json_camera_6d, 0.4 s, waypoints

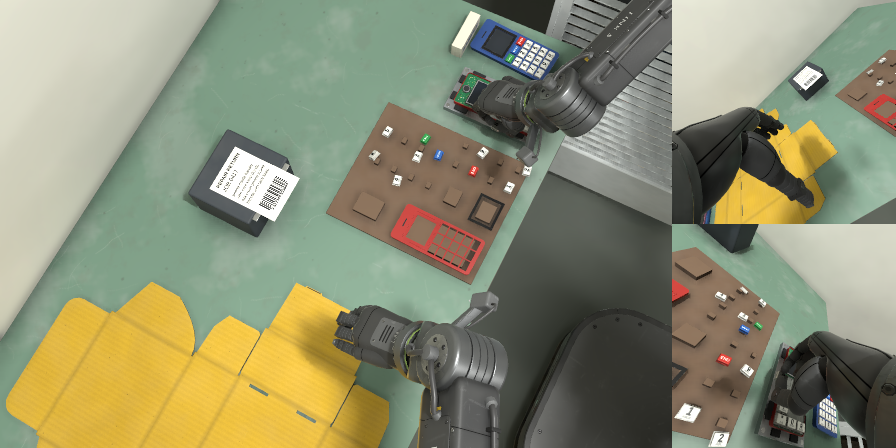R 244 -150 1242, 14 30 94, -76 -58 30, 0, tips 14 29 91, 15 48 92, 5 37 58, -8 34 52, -17 34 46. L 63 138 1001, 9 30 95, 88 43 -22, 81, tips 13 10 103, 18 -89 104, 3 -90 105, -11 -90 102, -24 -88 86. Camera 2010, -9 -30 -95
{"right": {"position": [0.244, -0.150, 1.242], "rotation": [-0.636, 0.757, -0.149, -0.759, -0.579, 0.296], "gripper": 0.000, "thumb": [0.014, 0.029, 0.091], "index": [0.015, 0.048, 0.092], "middle": [0.005, 0.037, 0.058], "ring": [-0.008, 0.034, 0.052], "little": [-0.017, 0.034, 0.046]}, "left": {"position": [0.063, 0.138, 1.001], "rotation": [0.475, -0.852, 0.220, 0.875, 0.430, -0.222], "gripper": 0.081, "thumb": [0.013, 0.010, 0.103], "index": [0.018, -0.089, 0.104], "middle": [0.003, -0.090, 0.105], "ring": [-0.011, -0.090, 0.102], "little": [-0.024, -0.088, 0.086]}}

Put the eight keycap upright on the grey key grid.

{"right": {"position": [0.290, -0.178, 1.264], "rotation": [-0.536, 0.827, -0.171, -0.823, -0.466, 0.326], "gripper": 0.000, "thumb": [0.014, 0.032, 0.090], "index": [0.016, 0.045, 0.091], "middle": [0.005, 0.037, 0.058], "ring": [-0.008, 0.034, 0.052], "little": [-0.017, 0.034, 0.046]}, "left": {"position": [0.063, 0.138, 1.002], "rotation": [0.474, -0.852, 0.221, 0.875, 0.429, -0.223], "gripper": 0.081, "thumb": [0.013, 0.010, 0.103], "index": [0.018, -0.089, 0.104], "middle": [0.003, -0.090, 0.105], "ring": [-0.011, -0.090, 0.102], "little": [-0.024, -0.088, 0.086]}}
